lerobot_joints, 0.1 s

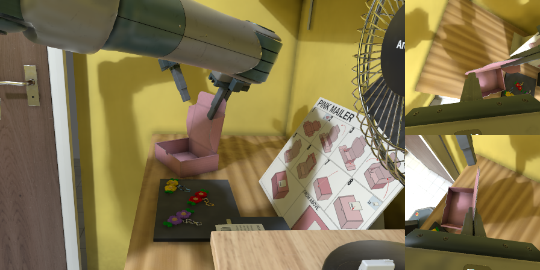R joints 78 10 -73 49 -87 78 -34, 779 17 165, -2 45 -89, 93 -31 -17, 2. L joints 86 28 -88 61 -78 70 11, 807 162 197, 14 -39 -91, -34 -88 32, 0. Torso joints 754. Base. Camera -41 -614 416, 74 60 -30, 64 -76 5
{"right_j1.pos": 78.1, "right_j2.pos": 9.5, "right_j3.pos": -73.0, "right_j4.pos": 49.2, "right_j5.pos": -86.8, "right_j6.pos": 77.9, "right_j7.pos": -33.9, "right_grip.pos": 1, "left_j1.pos": 86.2, "left_j2.pos": 28.2, "left_j3.pos": -87.5, "left_j4.pos": 60.7, "left_j5.pos": -78.1, "left_j6.pos": 69.7, "left_j7.pos": 11.2, "left_grip.pos": 0, "t1.pos": 754.3, "forward.pos": 0.0, "left.pos": 0.0, "turn_left.pos": 0.0}

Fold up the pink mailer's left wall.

{"right_j1.pos": 77.9, "right_j2.pos": 9.6, "right_j3.pos": -73.0, "right_j4.pos": 49.8, "right_j5.pos": -86.9, "right_j6.pos": 77.6, "right_j7.pos": -33.5, "right_grip.pos": 0, "left_j1.pos": 86.0, "left_j2.pos": 23.9, "left_j3.pos": -84.0, "left_j4.pos": 46.7, "left_j5.pos": -73.3, "left_j6.pos": 73.2, "left_j7.pos": 0.8, "left_grip.pos": 0, "t1.pos": 754.3, "forward.pos": 0.0, "left.pos": 0.0, "turn_left.pos": 0.0}
